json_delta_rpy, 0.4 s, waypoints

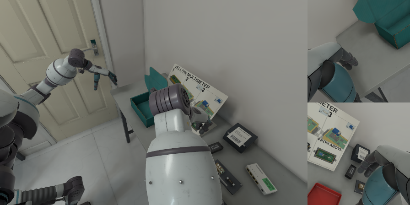R 739 -182 1056, 0 0 -100, 100 -8 0, 89, tips 22 3 153, 30 112 155, 6 113 154. L 546 476 924, 0 0 -100, -100 0 0, 119, tips 21 13 152, 30 -130 154, 6 -130 154. Base. Camera 461 -401 1516, 35 64 -68, 88 -47 1

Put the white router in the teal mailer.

{"right": {"position": {"x": -9.2, "y": -90.2, "z": 33.7}, "rotation": {"roll": -0.3, "pitch": -0.1, "yaw": -4.0}, "grip": 0.64, "thumb": {"thumb_x": 0.0, "thumb_y": 11.4, "thumb_z": 0.0}, "index": {"index_x": 0.0, "index_y": -6.7, "index_z": 0.0}, "middle": {"middle_x": 0.0, "middle_y": -5.5, "middle_z": 0.0}}, "left": {"position": {"x": -0.1, "y": -0.1, "z": 0.1}, "rotation": {"roll": 0.1, "pitch": 0.1, "yaw": 0.0}}}
